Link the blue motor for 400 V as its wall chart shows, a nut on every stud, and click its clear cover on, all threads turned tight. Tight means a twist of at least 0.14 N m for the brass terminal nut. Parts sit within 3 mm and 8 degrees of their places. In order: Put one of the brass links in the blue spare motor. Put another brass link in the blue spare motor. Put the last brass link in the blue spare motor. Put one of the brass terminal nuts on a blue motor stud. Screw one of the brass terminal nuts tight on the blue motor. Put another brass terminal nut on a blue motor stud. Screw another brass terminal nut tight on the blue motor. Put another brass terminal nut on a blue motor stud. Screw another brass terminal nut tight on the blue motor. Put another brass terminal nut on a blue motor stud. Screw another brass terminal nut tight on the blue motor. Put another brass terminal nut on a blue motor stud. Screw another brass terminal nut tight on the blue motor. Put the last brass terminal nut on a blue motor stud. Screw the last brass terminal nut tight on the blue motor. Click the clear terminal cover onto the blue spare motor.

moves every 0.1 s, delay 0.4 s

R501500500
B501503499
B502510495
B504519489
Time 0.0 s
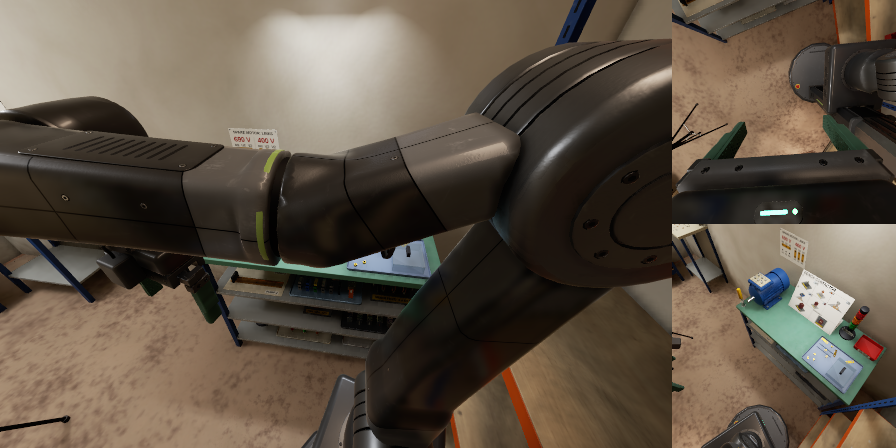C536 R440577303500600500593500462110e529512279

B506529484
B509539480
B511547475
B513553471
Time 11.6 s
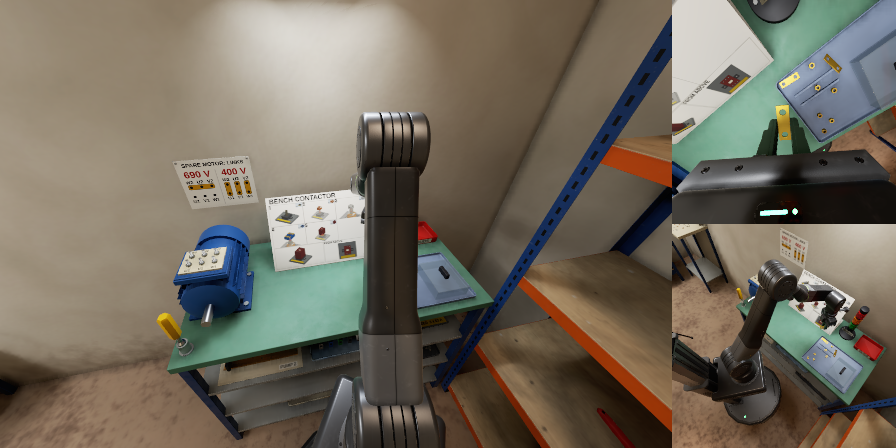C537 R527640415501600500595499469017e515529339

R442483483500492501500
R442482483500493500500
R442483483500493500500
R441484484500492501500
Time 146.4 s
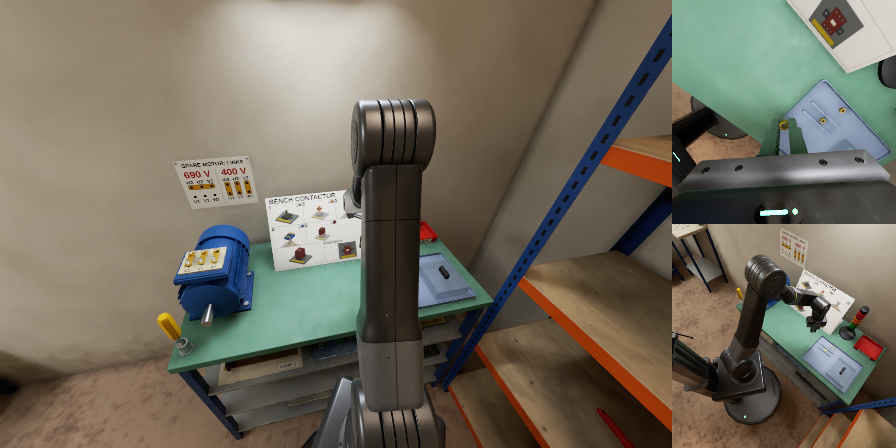C537 R521645398500600500538500593012e512523329

R443481489500461501500
R443481489500461501500
R442482489500460501500
R442483489499461500500
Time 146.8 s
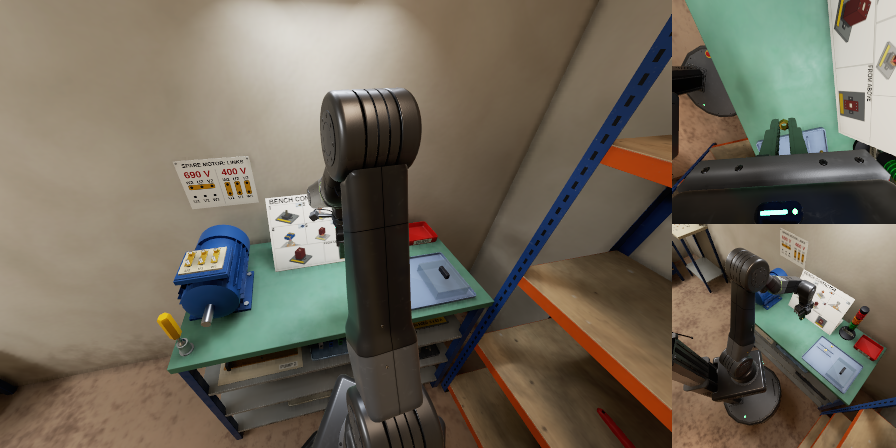C537 R496636394501600500480500598012e504520320

R442483489500462500500
R442484489500462501500
R442485488500463501500
R442486489499464501500
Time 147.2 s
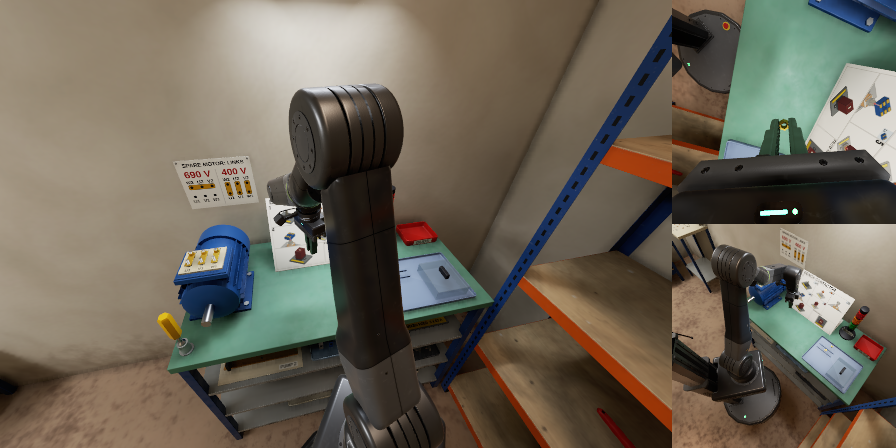C537 R471628389500600500429500570012e496520315

R441487489499465501500
R441488489500466501500
R441488488500467500500
R441489489500468500500
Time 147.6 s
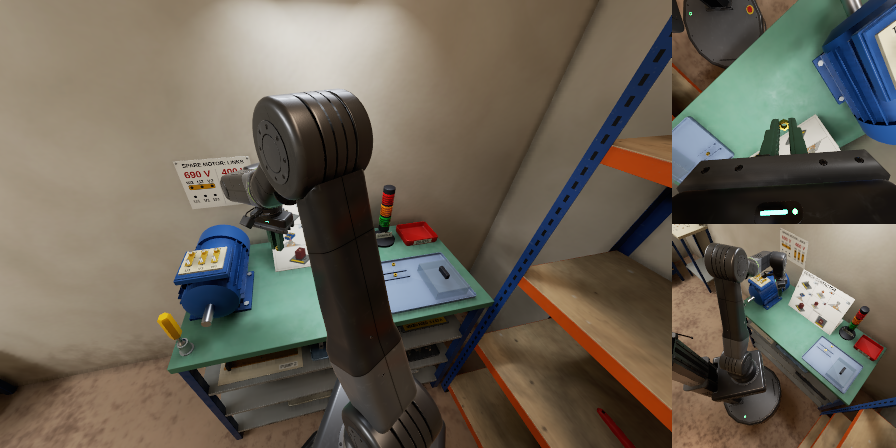C536 R446622385501600500402500521012e487522314

R441493489500470501500
R441496489500472501500
R444500489500475501500
R451506491500478501500
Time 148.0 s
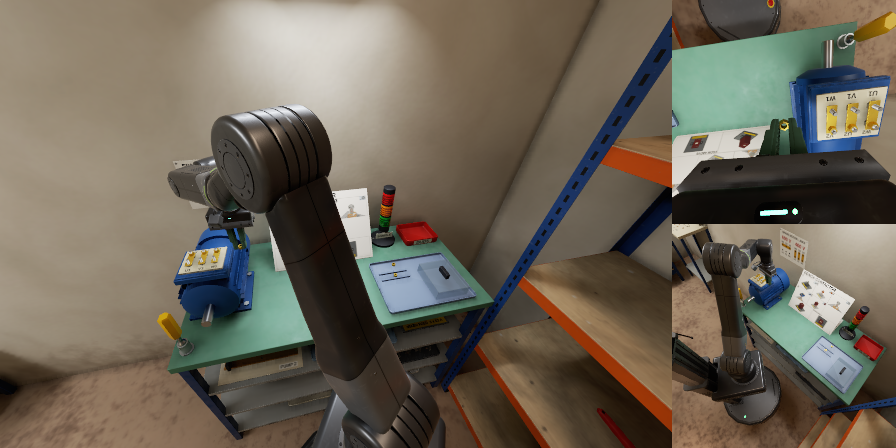C536 R420616380501600500404501471012e475527314

R467512494500484501500
R482514496500491501500
R494508498500496501500
hold
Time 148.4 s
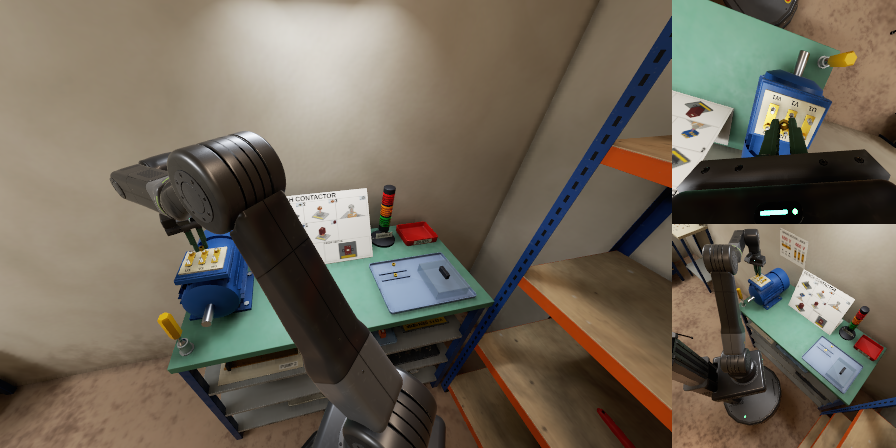C536 R396616376501600500424500436012e461536315

hold
R501500500
hold
R502500501
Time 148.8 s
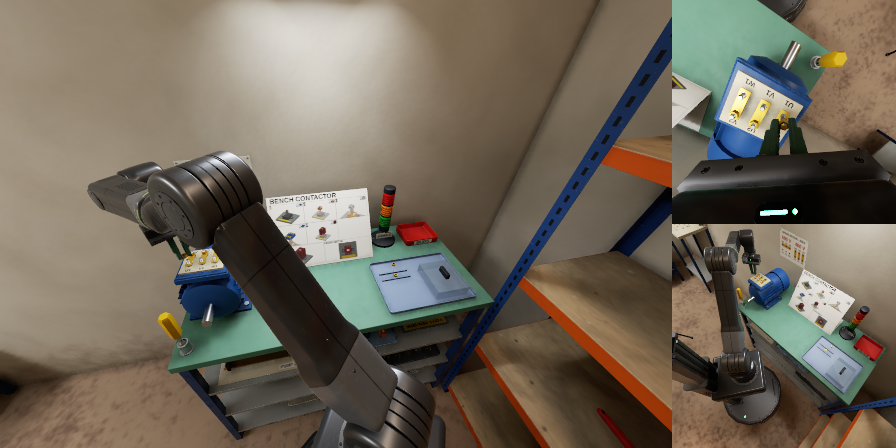C537 R388620374500600500432500426012e457539316

hold
R502500500
hold
hold
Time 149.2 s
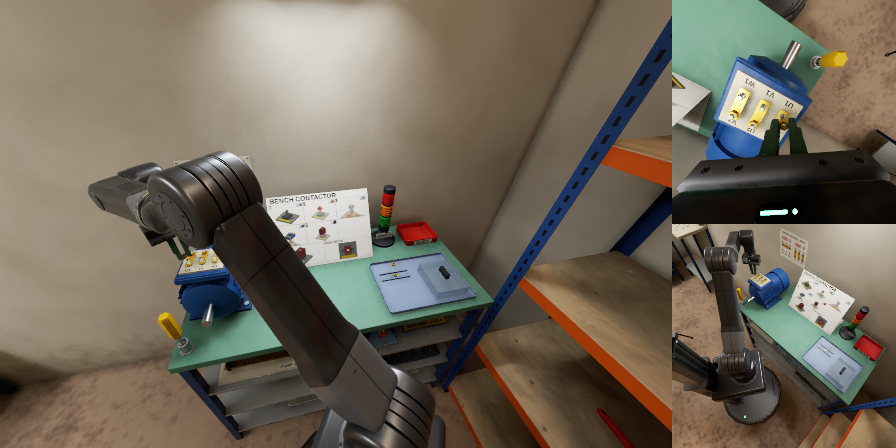C536 R388621374500600500432500426012e457539316

hold
R501505500
R501510500
R501513500
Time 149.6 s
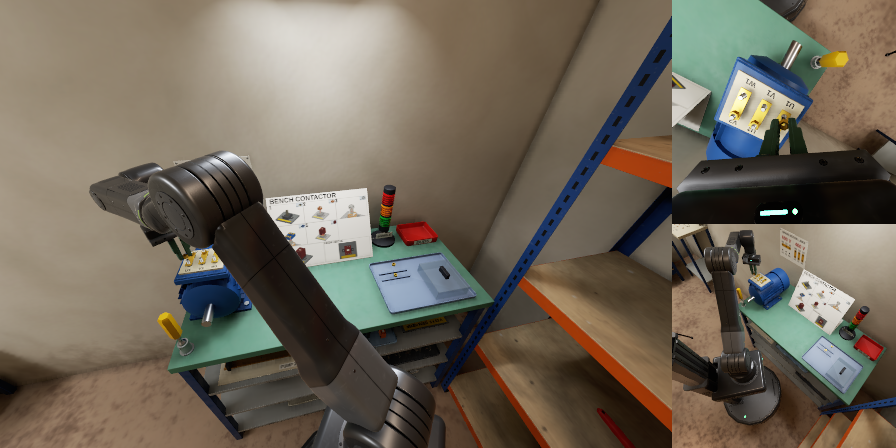C536 R388621374500600500432500426012e457539316

R502511500500504500500
R501507500500524500500
R501502500500547500500
R501502500500558500500
R501501500500560500500
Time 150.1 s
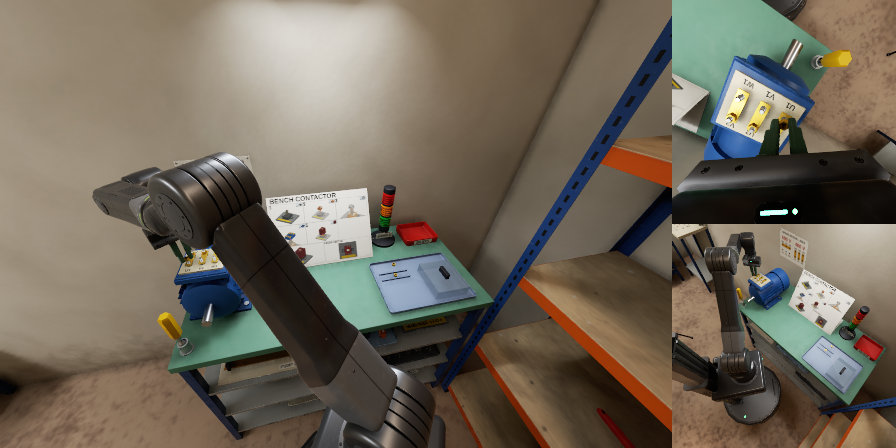C536 R388625374500600500432500427012e456540316

R501501500500560500500
R501501500500561500500
R501501500500561500500
R501501500500560500500
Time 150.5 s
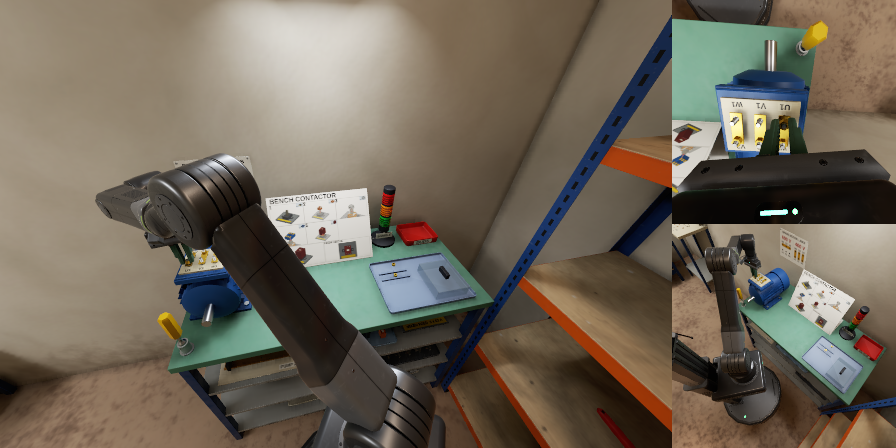C536 R388626375500600500401500485012e456540317

R501501500500560500500
R501501500500561500500
R501501500500561500500
R501501500500560500500
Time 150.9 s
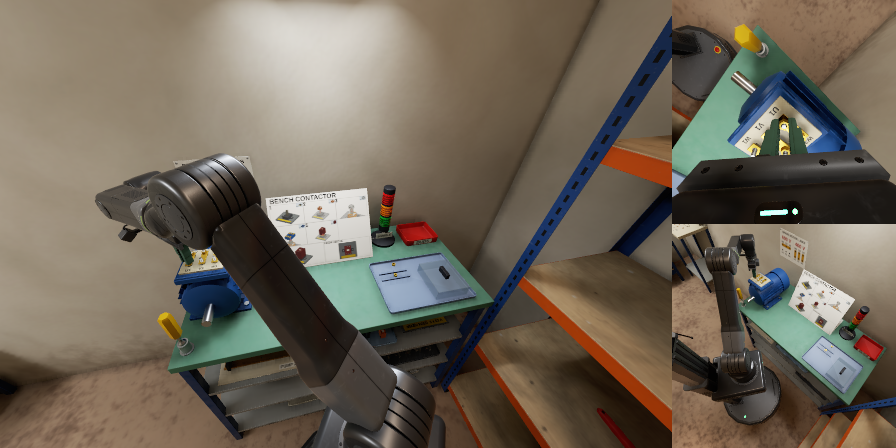C536 R388626375500600500426500568012e456540317

R501501500500560500500
R501501500500561500500
R501501500500561500500
R501501500500560500500
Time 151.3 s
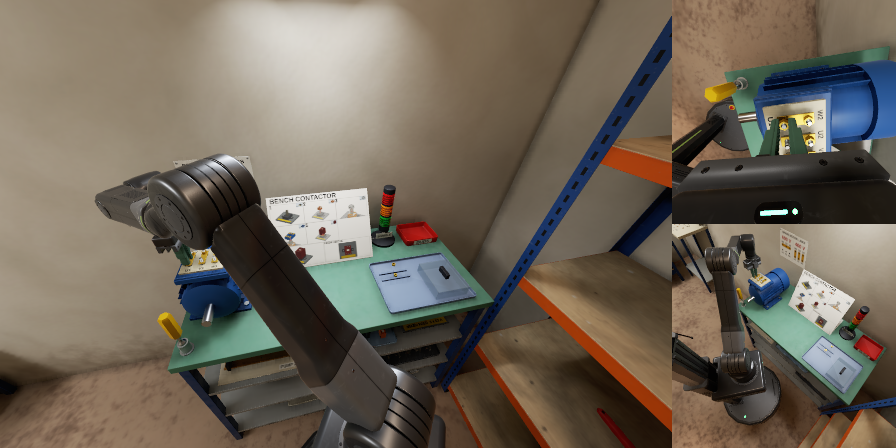C536 R388626375500600500506500600012e456540317

R501501500500560500500
R501501500500561500500
R501501500500561500500
R501501500500560500500
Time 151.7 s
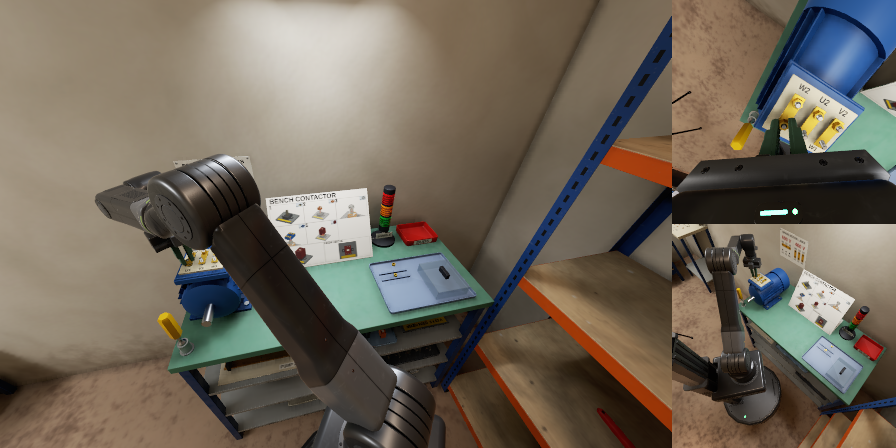C536 R388626375500600500581500558012e456540317

R501501500500560500500
R501501500500561500500
R501501500500561500500
R501501500500560500500
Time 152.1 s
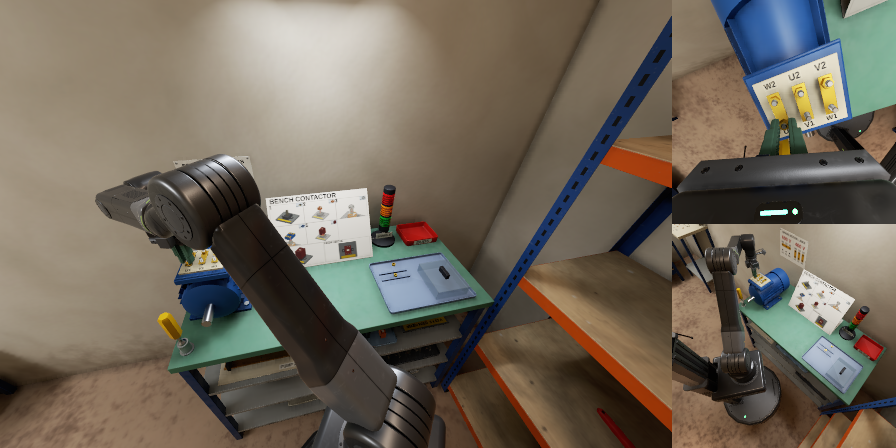C536 R388626375500600500596500473012e456540317

R501501500500560500500
R501501500500557500500
R501501500500536500500
R501501500500513500500
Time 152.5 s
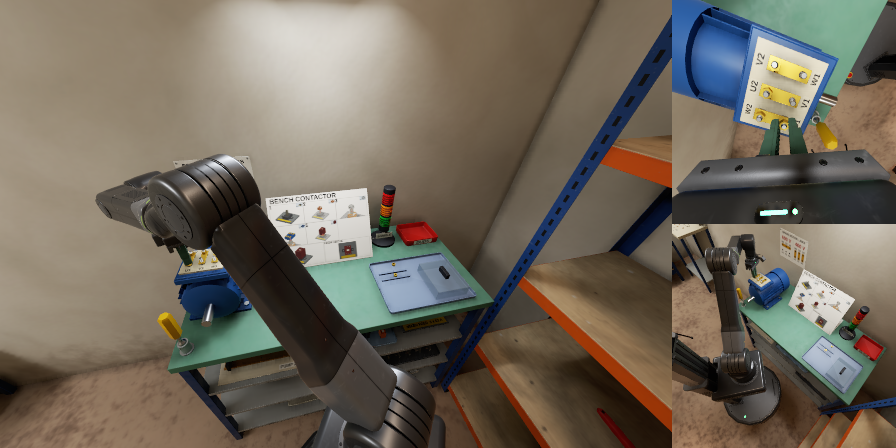C536 R388626375500600500540500408012e456540317

hold
hold
R501501500500501500510
R501501500500500500509
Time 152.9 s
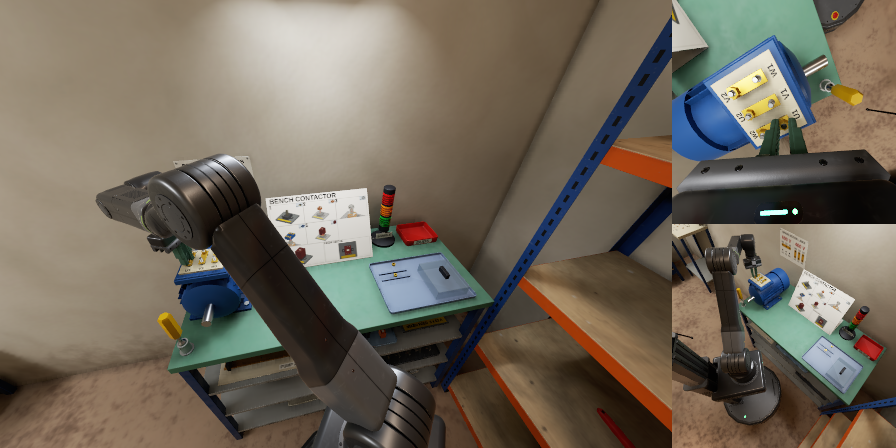C536 R388626375500600500477500403012e456540317

hold
R501501500500500500500
hold
hold
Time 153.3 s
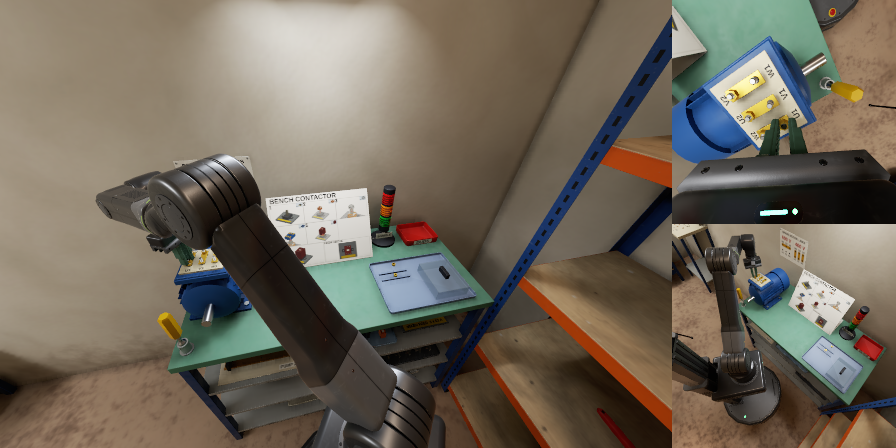C536 R388626375500600500476500403012e456540317

R501498499500487500500
R501499499500464500500
R501499500500447500500
R501500500500442500500
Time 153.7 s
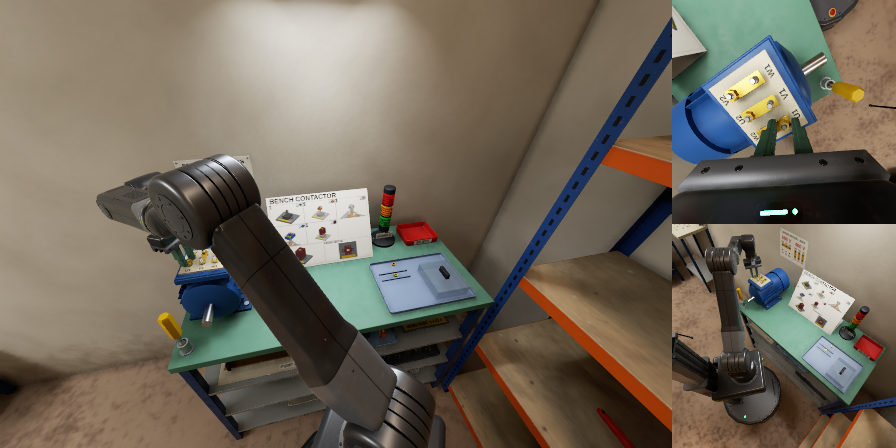C537 R388627374500600500476500403021e456540317

R501499500500441500500
R501499500500441500500
R501499500500441500500
R501500500500441500500
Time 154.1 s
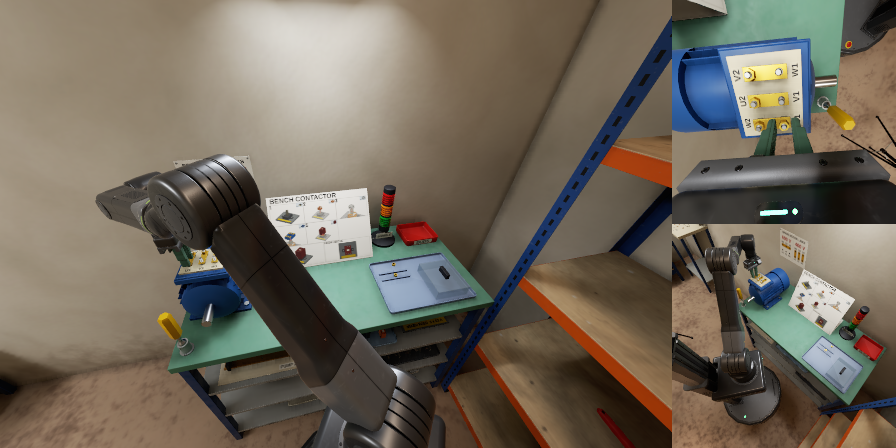C537 R388626375500600500542500409021e456540317

R501500499500441500500
R501499499500441500500
R501499500500441500500
R501499500500441500500
